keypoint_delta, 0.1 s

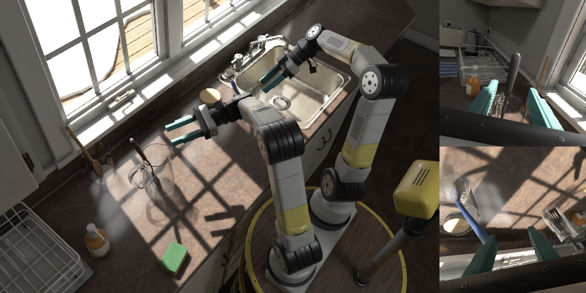R 241 1016 1108, -65 73 -20, 6 -22 -97, 55. L -91 996 822, -91 22 -35, -36 0 93, 54. Camera 1294, 5 79 62, 100 -7 0

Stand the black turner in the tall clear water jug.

R500500500 L530484513500499499500499499
